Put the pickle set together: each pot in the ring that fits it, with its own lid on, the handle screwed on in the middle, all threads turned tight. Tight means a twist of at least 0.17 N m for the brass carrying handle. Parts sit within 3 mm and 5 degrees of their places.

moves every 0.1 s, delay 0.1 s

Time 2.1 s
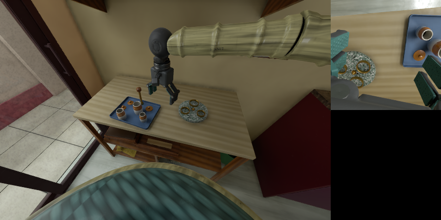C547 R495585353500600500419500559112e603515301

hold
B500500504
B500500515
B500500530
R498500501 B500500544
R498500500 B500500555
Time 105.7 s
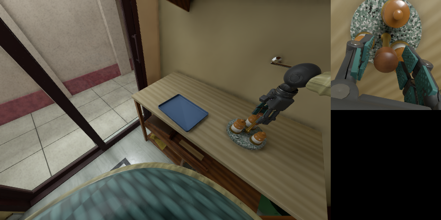C547 R622608341499600500501500600050e667539230

R499500500501448501500
R499500500501449501500
R500500500501449500500e503511500
R500499500500451500500
R499500500500451500500
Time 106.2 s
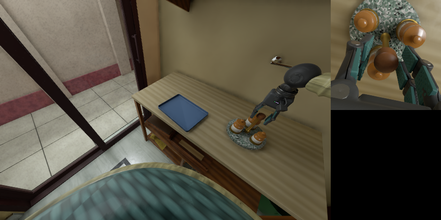C547 R622608341499600500417499556050e668544230

R499499501501451500500
R500500500501460500500
R500500500500471500500e502508500
R499500500500484500500
hold
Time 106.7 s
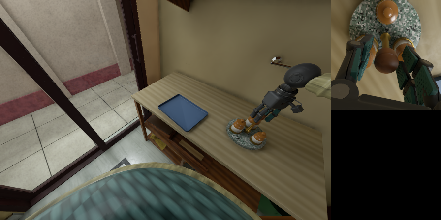C547 R622608341499600500401499487050e669547231

hold
R499500500500500500460
R500500500500500500460
R500500500500500500460
R499499500500500500466
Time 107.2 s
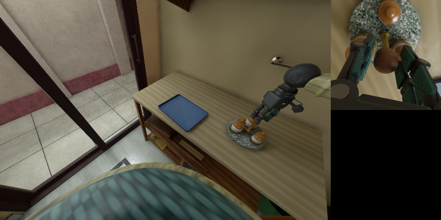C547 R622608341499600500401499485034e669547230

R500499500500503500500
R500499500500518500500
R500500500499536500500
R500500500499546500500
R500500500499549499500
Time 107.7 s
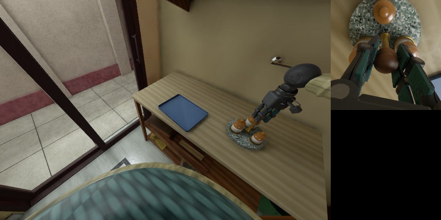C547 R622608341499600500401499513031e669546230

R500500500499550499500e498492500
R500500500499551500500
R500500500498551500500
R500500500498552500500e497491502
R500500500498552499500
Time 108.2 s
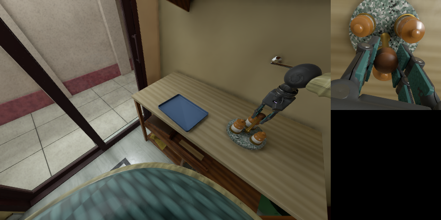C547 R622608341498600501454499589031e668541230

R500500500498552499500
R500500500498552500500e496490503
R500500500497552500500
R500500500497552500500
R500500500498552500500e497491501
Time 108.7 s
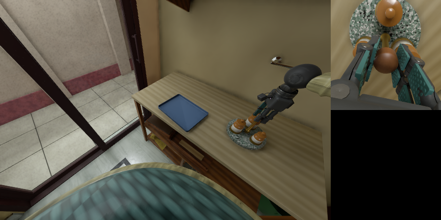C547 R622608341499600501558500582031e665534230

R500500500498552501500
R500501499498551501500
R500501500498552501500
R500501499498553501500
R500501499499552501500e496490500
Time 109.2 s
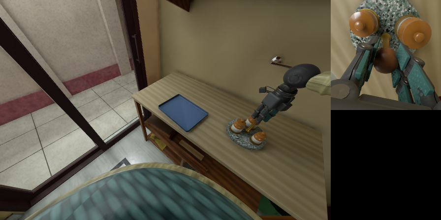C547 R622608341499600500600500506031e664529230

R500501499499552500500
R500501499499551500500
R500501499499552500500
R500501499499552500500e494488501
R500501499499552500500
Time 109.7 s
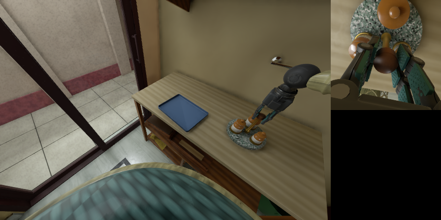C547 R622608341499600501551501414031e660520231

R500501499498551500500
R500501499498551500500
R500501499498551500500
R500501499498551500500
R500501500498548500500e489484506
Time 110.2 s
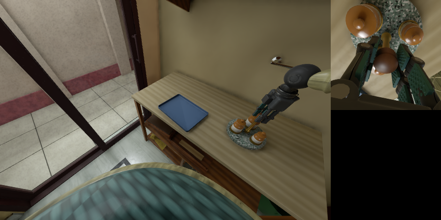C547 R622608341499600501457501410031e654510232

R500501500498537500500
R500501499498522501500
R500501500498511501500
hold
hold
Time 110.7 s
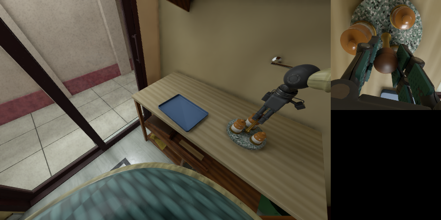C547 R622609341500600501419500441031e651506233

R500501500499500501519
hold
hold
hold
R499499500499496500500
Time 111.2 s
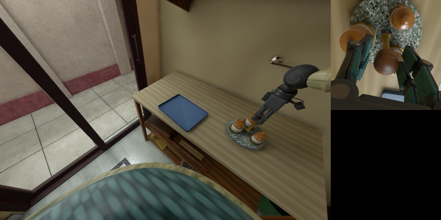C547 R622609341499600500419499442050e651506233

R499500500500483500500
R499500500500468500500
R500500500500457500500
R500500500501451501500e513521496
R500500500501449501500
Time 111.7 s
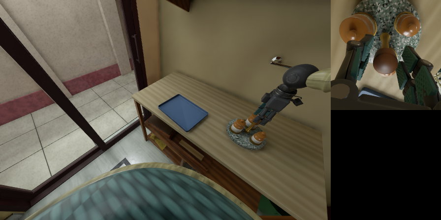C547 R622609341499600500460499408050e656513232

R500500500501448500500
R499500500501448500500
R499500500500449500500
R499500500500449500500e509518499
R500500500501448501500
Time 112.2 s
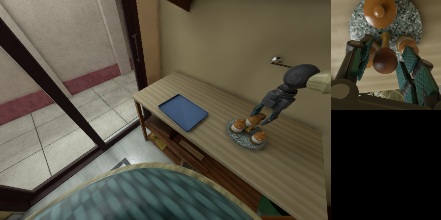C547 R622609341499600500546500411050e659520231

R501500500501449501500
R499499500501448500500
R498500501501448500500
R499500501500448500500
R500500500500448500500e506515500
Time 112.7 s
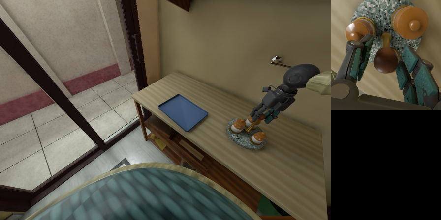C547 R622609341499600500599501490050e663528230

R500500500501448501500
R500501500501449501500
R499500500501449500500
R499500500500451500500
R500499500500457500500
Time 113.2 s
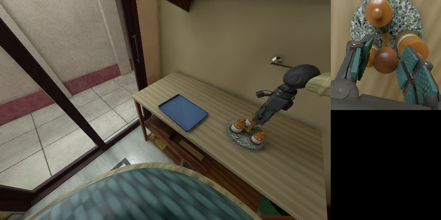C547 R622609341499600500563501578050e666535230

R500500500501468500500
R499500500500483500500
hold
R499500501500500500500
R500500500500501500460
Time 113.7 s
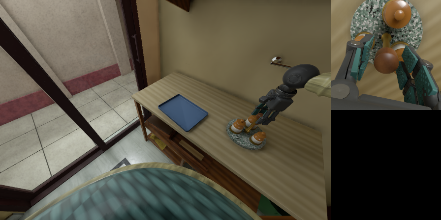C547 R622609341499600499519501598050e666537230

R500499500500500500460
R500499500500500500460
R499500500500500500468
hold
hold
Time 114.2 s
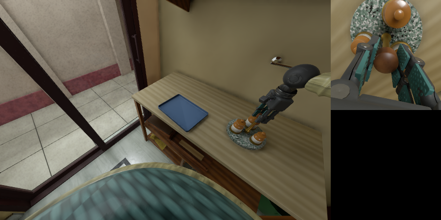C547 R622609341499600500519501598031e666537230

R499500500500507500500e501503499
R499500500500523500500
R499500500500538500500
R499500500499546500500
R499500500499551499500
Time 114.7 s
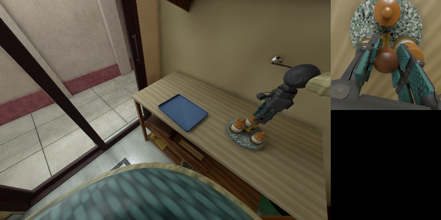C547 R622609341498600500557501582031e666536230

R500501500499552499500e496490501
R500501500499555500500
R501501499500555500500
R501501500499555499500
R501501500499550499500e496490501
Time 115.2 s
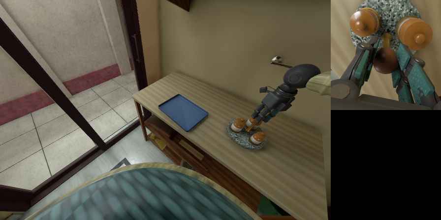C547 R622609341498600500600502500032e664529230

R500501500499543499500
R500501500500531500500
R500501500500519500500
R500501500500509500500
hold
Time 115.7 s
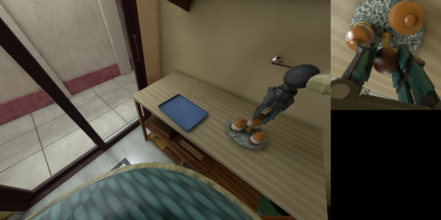C547 R622609341499600500584501447031e662525231

hold
R500501500500502500519
hold
hold
hold
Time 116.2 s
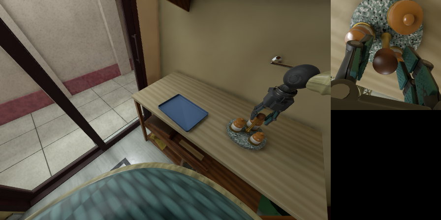C547 R622609341499600500583501445050e662525231

R499498501500501500540
R499491501500500500540
R499482500500500500540
R499472500500500500526
R500464500
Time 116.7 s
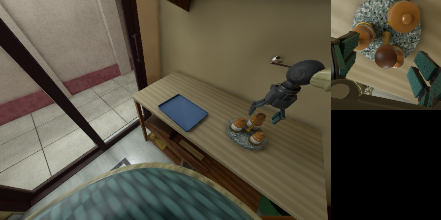C547 R622604341498600500583501444090e661523230

R500462500
R499466500
R499475500e497493498
R500484500
R500493501
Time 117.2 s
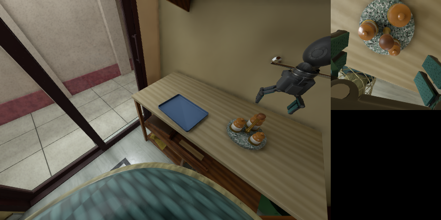C547 R622586341498600500583501444111e659517227

hold
R499500500
hold
hold
hold
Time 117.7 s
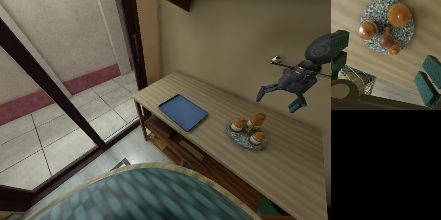C547 R622585341498600500583501444111e659516227

R500500500
hold
hold
hold
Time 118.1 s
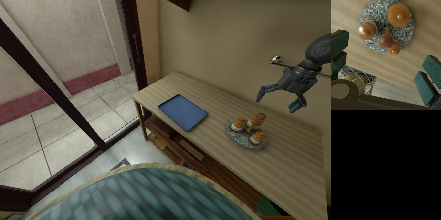C547 R622585341498600500583501444111e659516227

hold
R500500500
done
